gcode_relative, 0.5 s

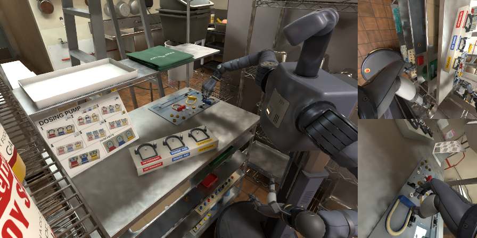R 261 -658 63, 17 -18 -97, 72 69 0, 24, tips 15 27 124, 23 67 125, 6 66 125, -10 41 66, -22 39 60. L 193 176 102, -13 -99 -5, -51 3 86, 96, tips 15 12 123, 21 -106 124, 4 -106 125, -13 -107 122, -28 -104 102. Base. Camera 531 671 771, -4 -83 -56, -100 6 -1

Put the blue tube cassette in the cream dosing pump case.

T1 G91 G1 X-3.2 Y-1.0 Z-22.6 A0.0 B0.0 C0.0 S24.4
